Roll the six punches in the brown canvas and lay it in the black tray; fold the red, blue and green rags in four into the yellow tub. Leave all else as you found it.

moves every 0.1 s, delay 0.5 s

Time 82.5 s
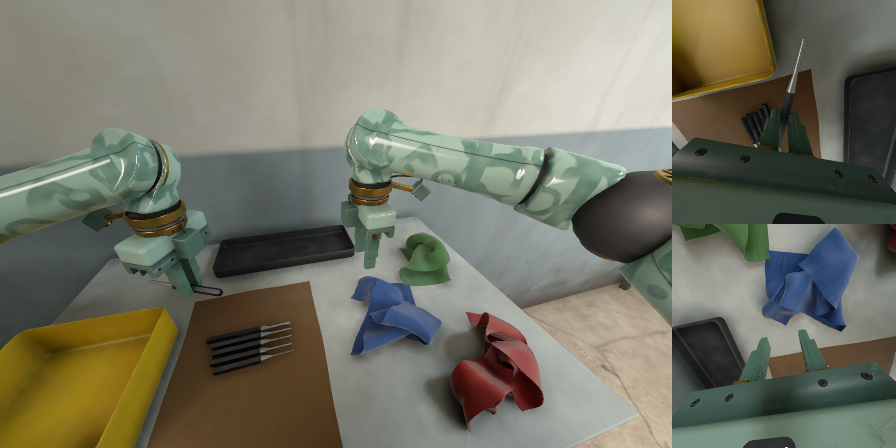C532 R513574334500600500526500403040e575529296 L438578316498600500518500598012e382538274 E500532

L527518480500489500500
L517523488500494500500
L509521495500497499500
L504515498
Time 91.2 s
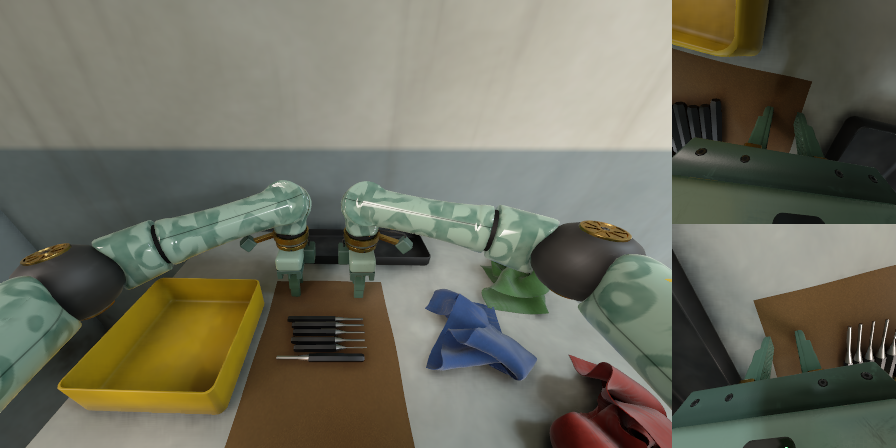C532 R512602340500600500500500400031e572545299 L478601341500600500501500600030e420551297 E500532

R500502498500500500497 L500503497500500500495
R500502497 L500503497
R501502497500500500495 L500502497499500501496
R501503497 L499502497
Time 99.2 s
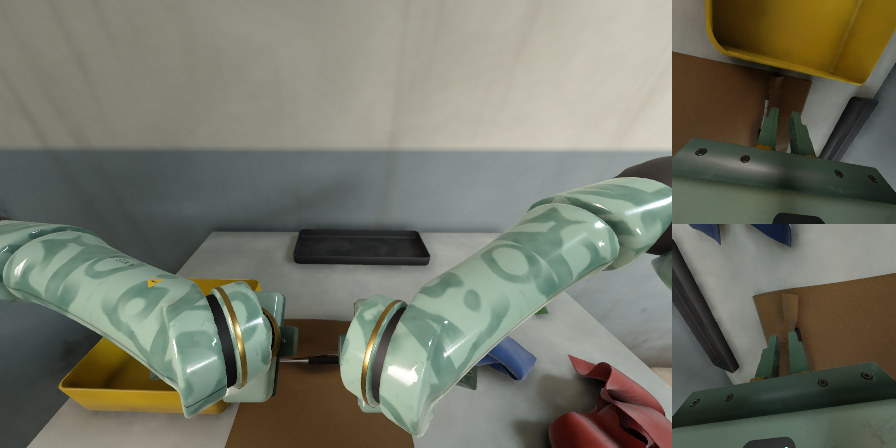C532 R511591300500587550500550413014e577524295 L476589302500587549500451587017e406537292 E500532

R487501503490500500500 L475487515492499500500
R487501504491500500503 L475487515493499500500
R487501504491500500500 L476487515493500500500
R487500503490500500495 L476486515493500501500
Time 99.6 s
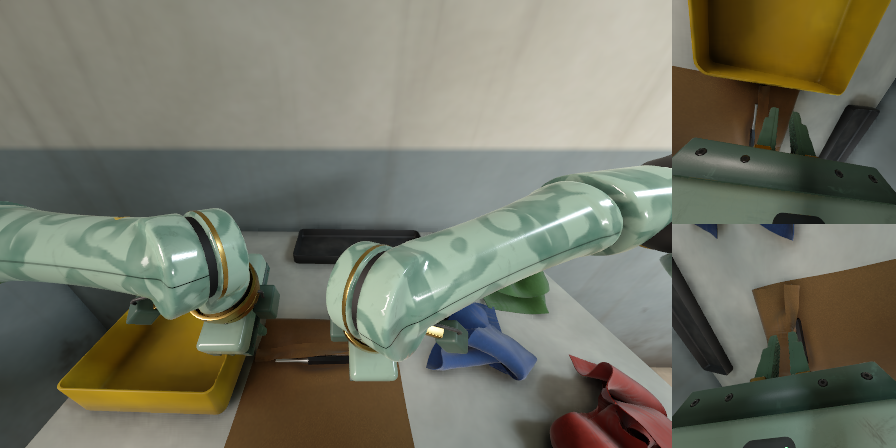C532 R509587301500593536500536407014e579523294 L469581305500593536501464593017e398533287 E500532

R487500503490500501500 L476486515493500501500
R487500504491500501500 L476486515493500500500
R488501503492500500500 L478488513493500500500
R489500503493500500500 L480489512494499500500
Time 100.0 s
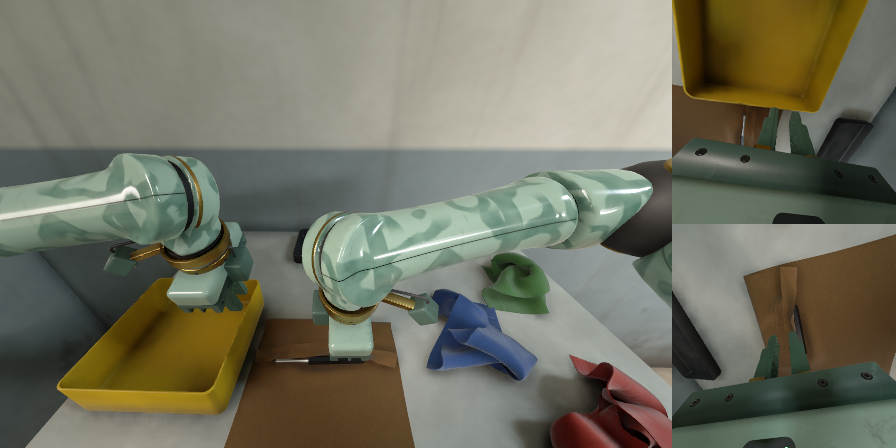C532 R503587303501597522500522403017e575526296 L458575312500597525500475597017e390533281 E500532

R493500502494500500500 L486492508496500501500
R496500501 L492495505498500501500
R498499500499500500500 L496497502
R499499499
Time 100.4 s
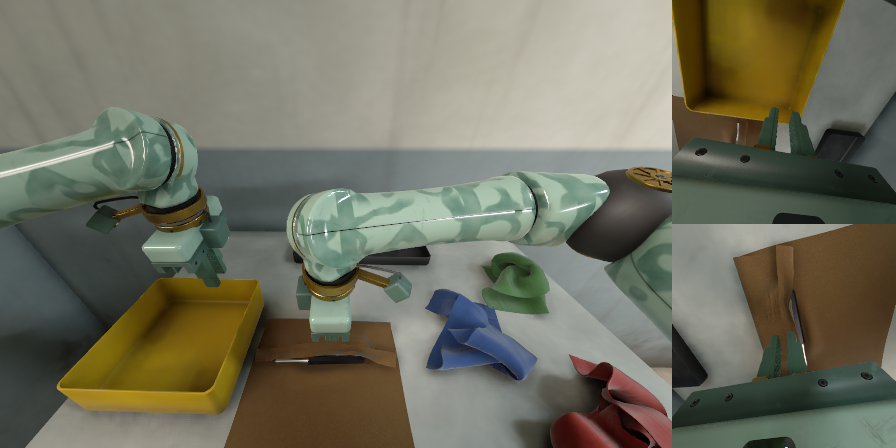C532 R497588304500600508500508400010e570528297 L448569319500599514501486599017e386532277 E500532

hold
hold
R500502500
R500505500
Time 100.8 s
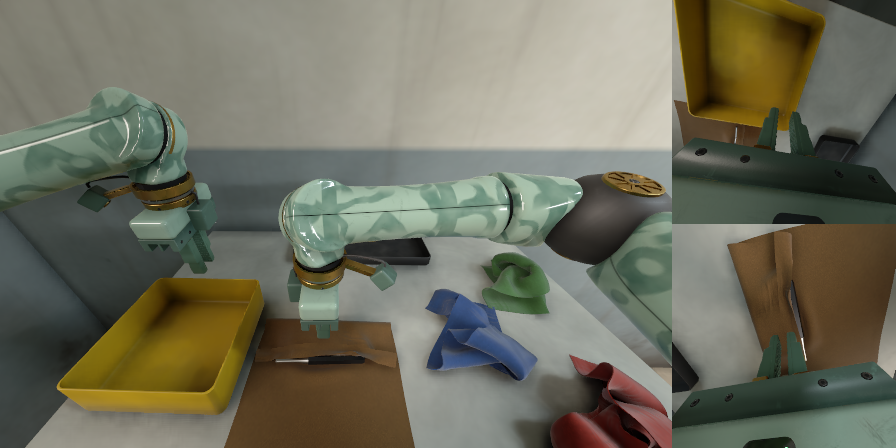C532 R494588305500600501500501400010e566530298 L443567322500600508500492600017e386530277 E500532

R500509500500501501500
R499512501
R499513502
R499512501
R500509500
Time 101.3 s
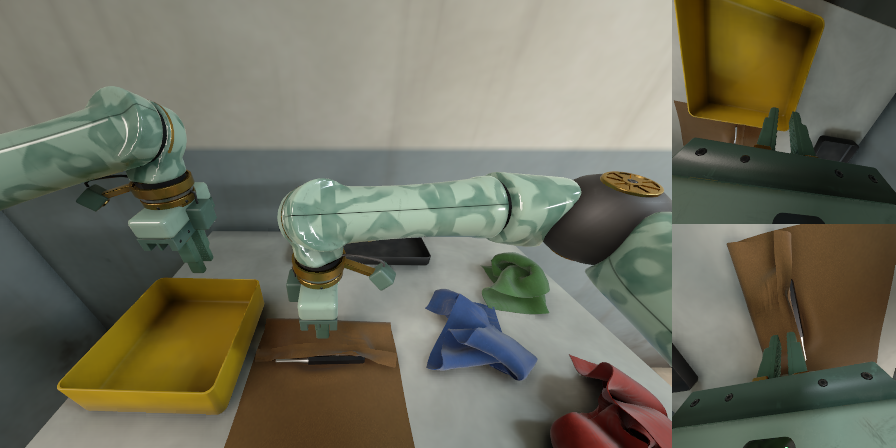C532 R494588305501600501500501400010e566530298 L443567322499600509500491600017e386530277 E500532

R500506500
R500503500
hold
hold
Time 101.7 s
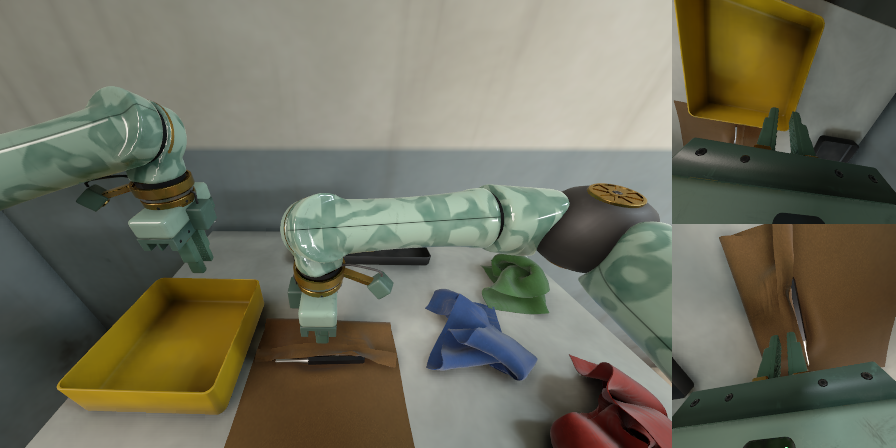C532 R494593306500600500499500400010e566534299 L443567322499600509500491600017e386530277 E500532

hold
R500500500
R500501500
R500501499
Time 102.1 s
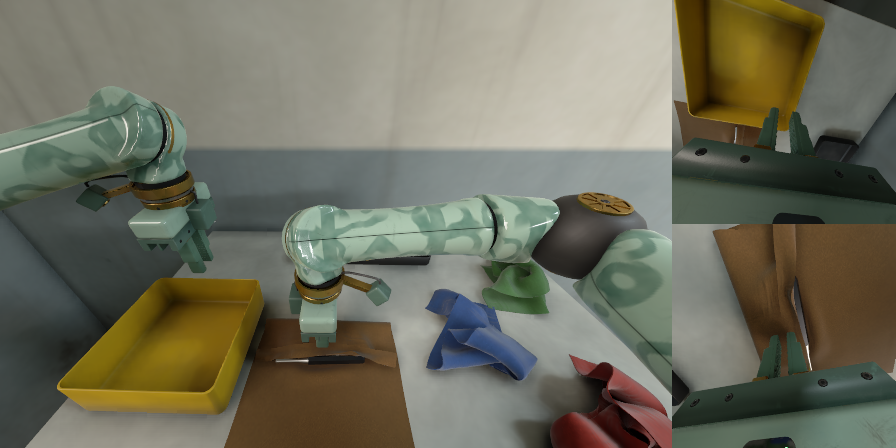C532 R494596306500600500499500400010e566536299 L443567322499600509500491600017e386530277 E500532

R500501499
R500501499
hold
R500501500
R500501499500500500505
R500501498
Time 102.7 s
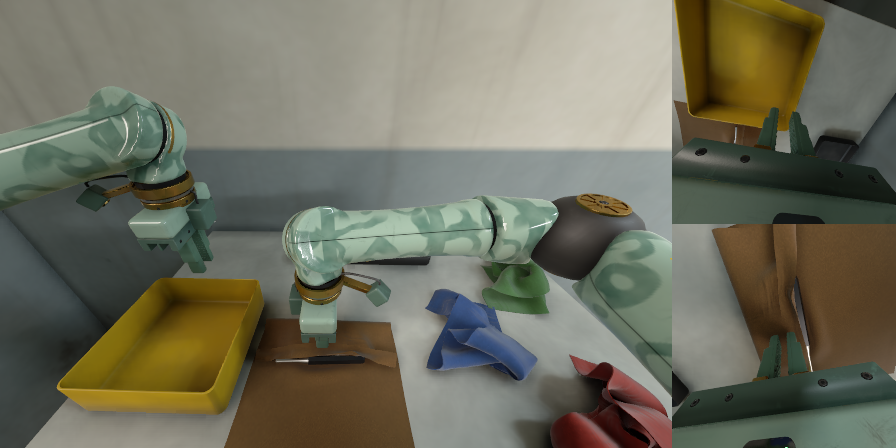C532 R494597306500600500499500400010e566536299 L443567322499600509500491600017e386530277 E500532

R500501497500500500506
R500501497
R500501497500500500505
R500501496
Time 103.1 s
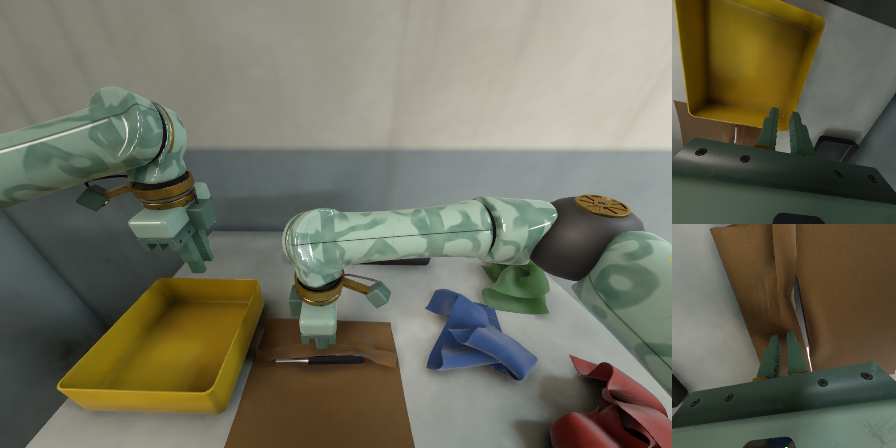C532 R494597306500600500499500400010e566537299 L443567322499600509500491600017e386530277 E500532

R501501496500500500505
R501502497
R502508496499500499505
R500502497
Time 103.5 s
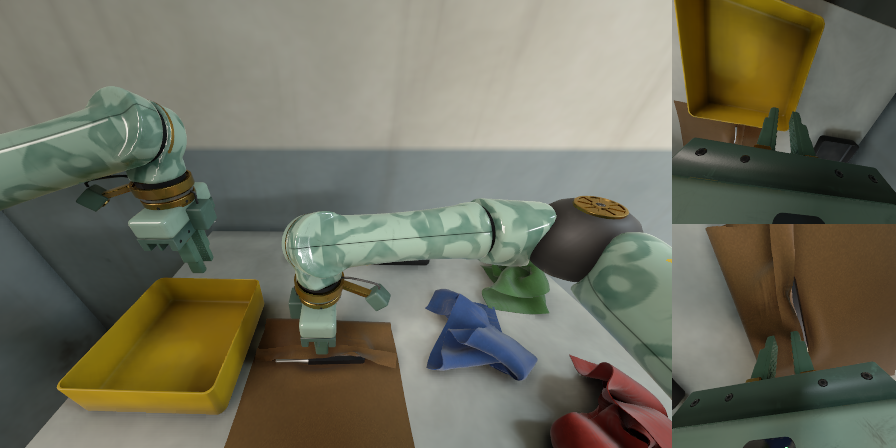C532 R493598305500600500499500400020e566537299 L443567322499600509500491600017e386530277 E500532

R500501496500500500505
R500501496
R500500497500500500505
R500500497
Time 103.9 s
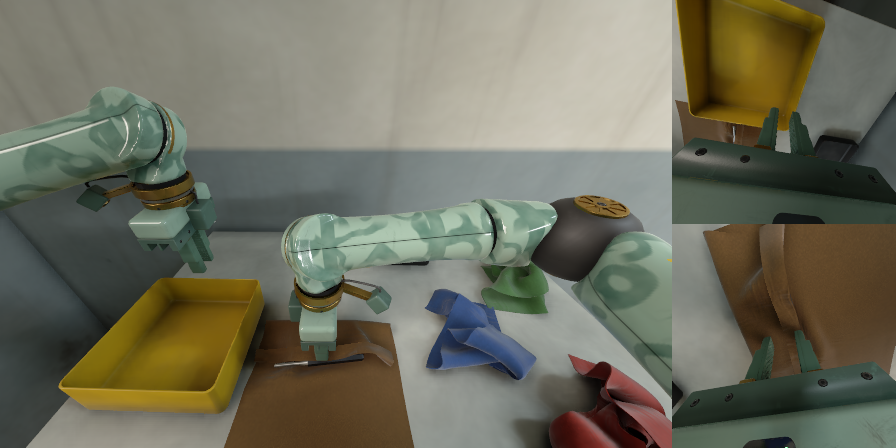C532 R493598304499600500499500400030e566537299 L443567322499600509500491600017e386530277 E500532

R500500497500500500505
R500500496
R500500496500500500504
R500500497
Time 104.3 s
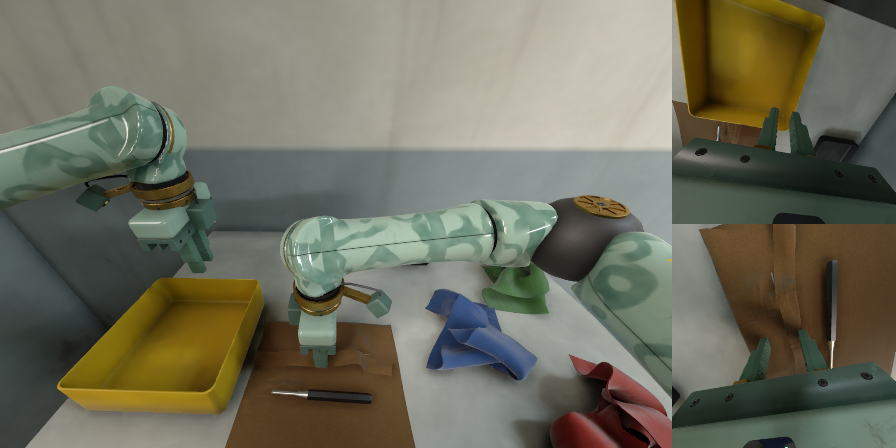C532 R494598303500600500499500400040e566537299 L443567322499600509500491600017e386530277 E500532

R500500497
hold
R501501498
hold
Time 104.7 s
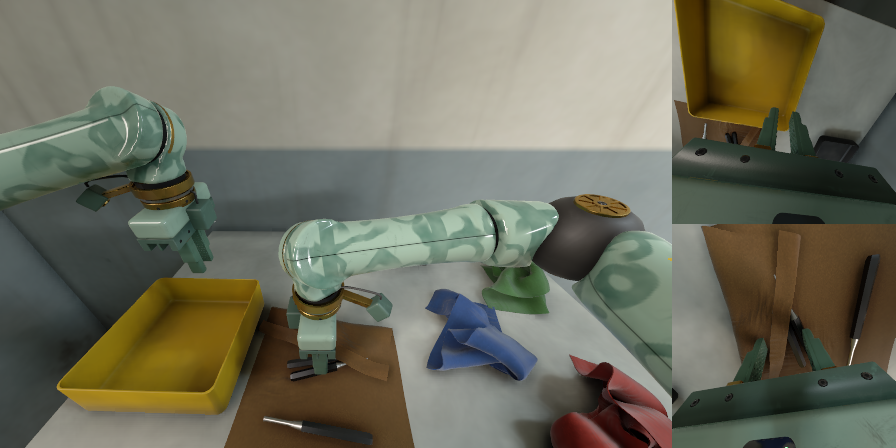C532 R493598302500600501499501400050e566536299 L443567322499600509500491600017e386530277 E500532

hold
R500501500
hold
hold
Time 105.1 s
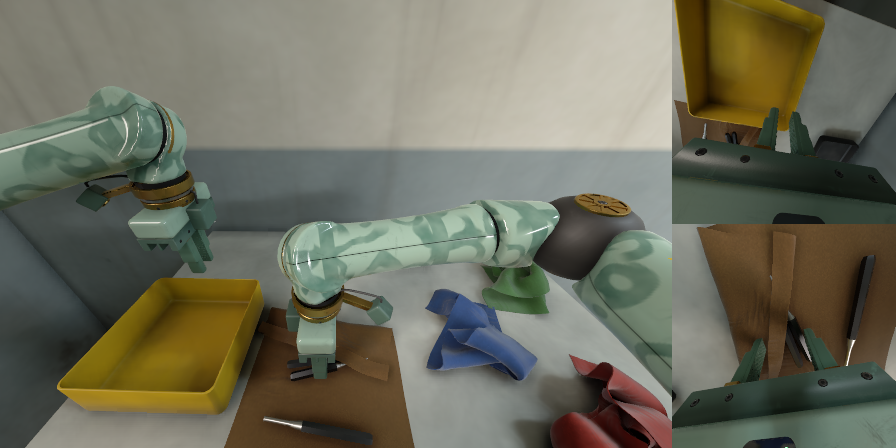C532 R493598301500600501499501400055e566536299 L443567322499600509500491600017e386530277 E500532

hold
hold
hold
hold
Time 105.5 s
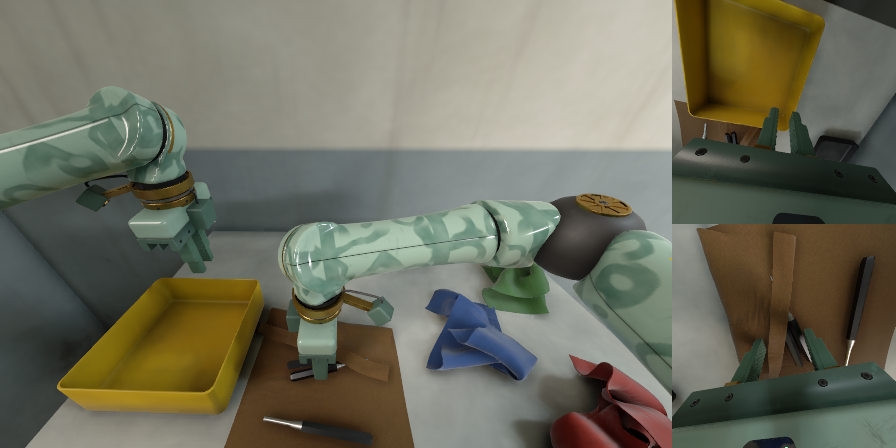C532 R494598301500600501499501400055e566536299 L443567322499600509500491600017e386530277 E500532

hold
hold
hold
hold
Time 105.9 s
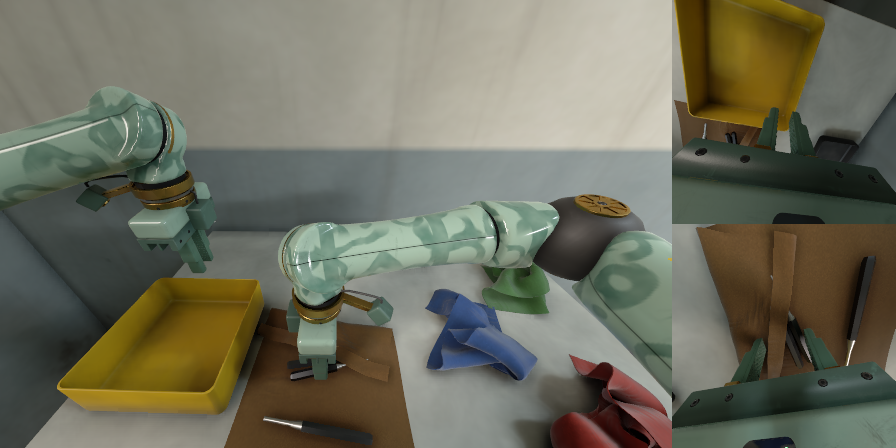C532 R494599301500600500499500400055e566536299 L443567322499600509500491600017e386530277 E500532

hold
hold
hold
hold
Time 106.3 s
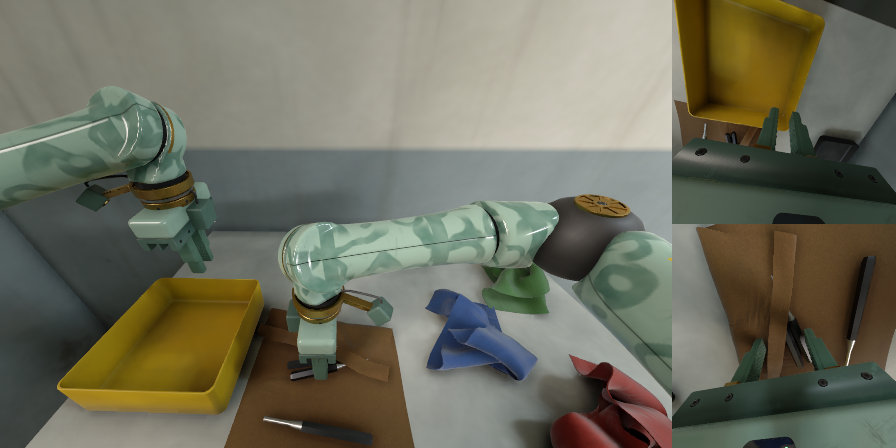C532 R494599301500600500499500400055e566536299 L443567322499600509500491600017e386530277 E500532

hold
hold
R500496499
R500492499500500500497
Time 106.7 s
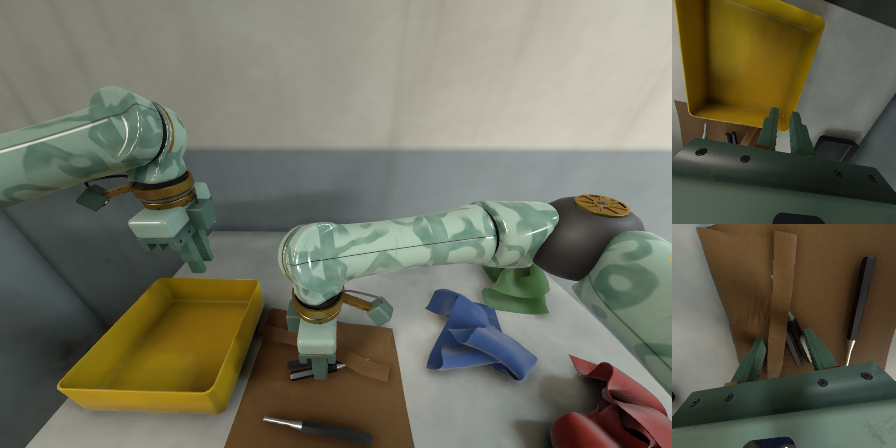C532 R494599301500600500499500400055e566536299 L443567322499600509500491600017e386530277 E500532

R500486499
R500481499500500500496
R501479494500498500500
R503481488500497500496
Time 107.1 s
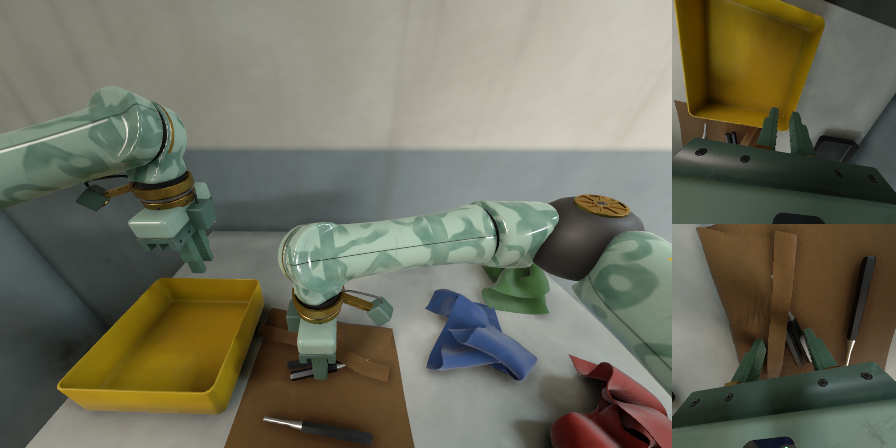C532 R494599301500600500499500400055e566536299 L443567322499600509500491600017e386530277 E500532

R505485482500496500500
R506488477499494500495
R507489475499493500500
R507490475500493500497
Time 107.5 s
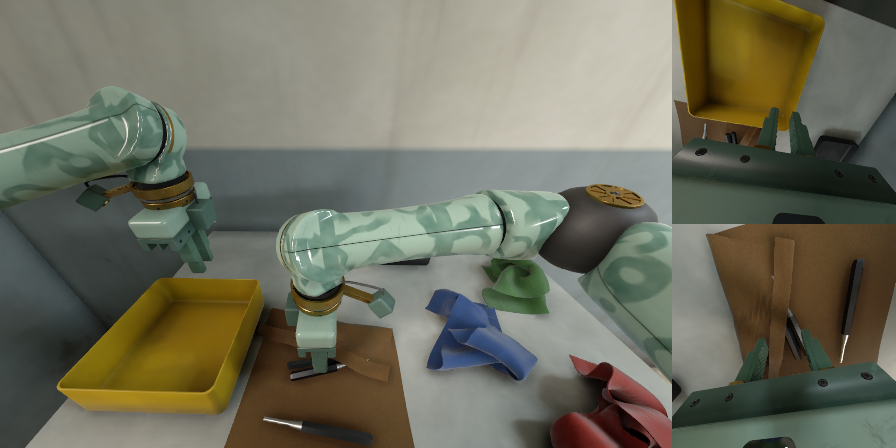C532 R494593300500600500499500400048e566532298 L443567322499600509500491600017e386530277 E500532

R506491477500494500500
R505492480499495499500
R503494486499496499500
R502496490
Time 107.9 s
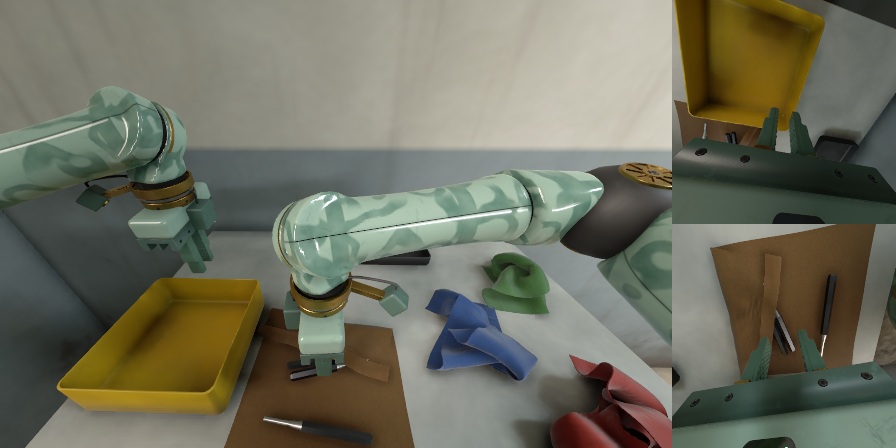C532 R495587293500600500506500400039e568527297 L443567322499600509500491600017e386530277 E500532

R501498495500499500500
hold
hold
R502500500500501500500 L504500499499501500500
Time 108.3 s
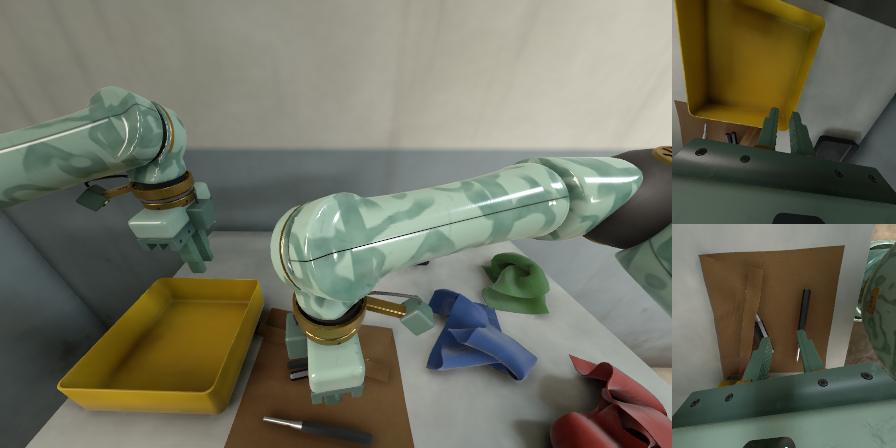C532 R498583284500600500515500401036e570523296 L443567322499600509500491600017e386530277 E500532

R505500501500503500500 L509502497499503500506
R508501504500506500500 L517504495499505500500
R511502505500508500500 L523506493498506500512
R513502506500509500500 L528508492497508500500
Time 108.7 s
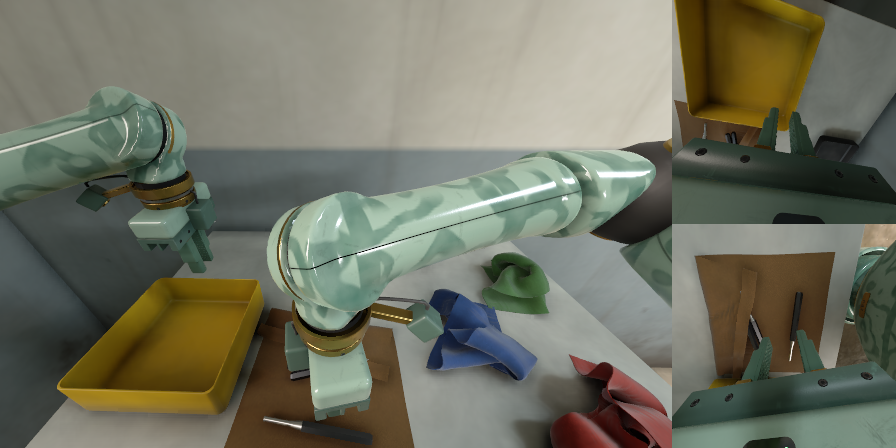C532 R498582281500600500517500401036e570522295 L443567322499600509500491600017e386530277 E500532

R515502507500510500500 L531509491497509500506
R516502508500511500500 L532510490497509500500
R516502508500512500503e518504497 L531512491497508500503
R515503508500511500500e516505497 L526516491498507500500
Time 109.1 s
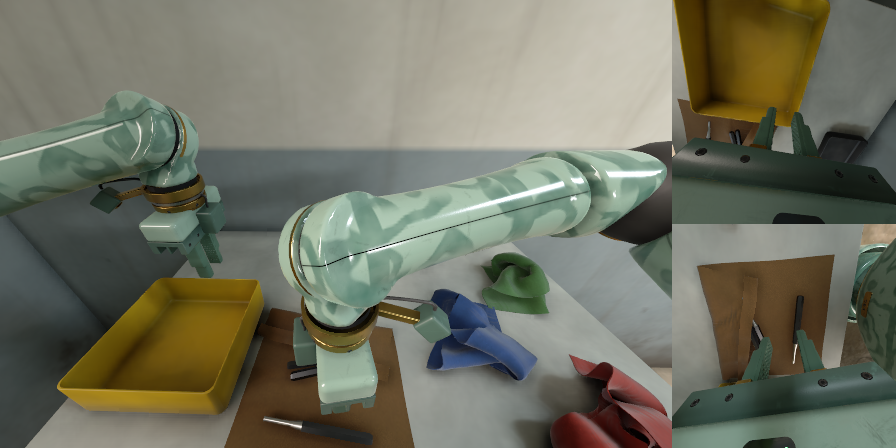C532 R501582283500600500511500401036e572522295 L448568321500600507505493600029e388530278 E500532

R515506509500510499500 L521520491498505499500
R514510510500510499500 L515524492499503499500
R513515511500510500500 L511528492
R511517512500508500500 L508528493500501500500
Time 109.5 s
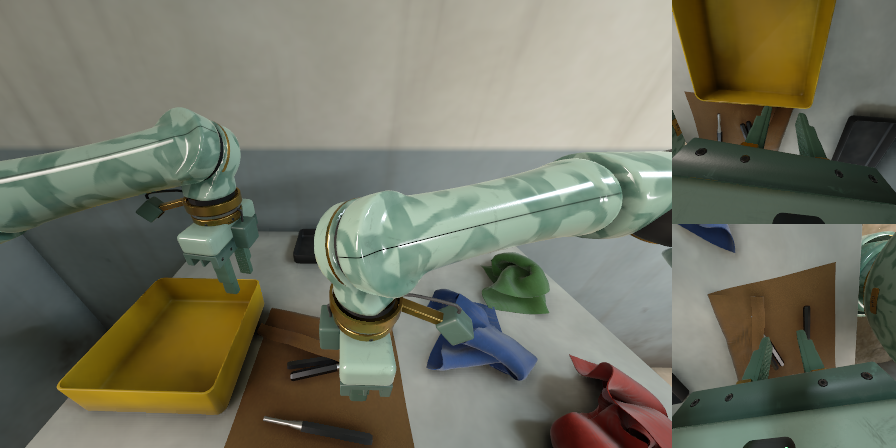C532 R507583286500600500495500400036e578521294 L461572317500600502518498598038e395531285 E500532

R510517511500506500500 L506525494
R507513508500505500500 L504518495
R505508505501503500500 L503511497
R502504502 L501505499
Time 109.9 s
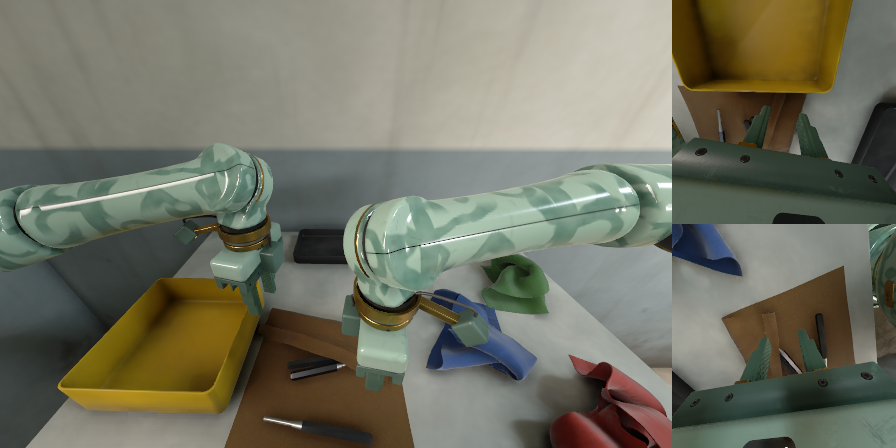C532 R513587290500600499480499402039e585524293 L469582314500600500524500597038e401536289 E500532

hold
R500499499500500500500
R500499499
L500500499
